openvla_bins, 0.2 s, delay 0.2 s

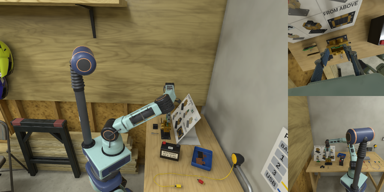R 203 182 1359, 3 90 44, -4 45 -89, 57. Camera 1781, 2 -90 -44

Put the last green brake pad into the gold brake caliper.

130 109 159 127 147 89 151
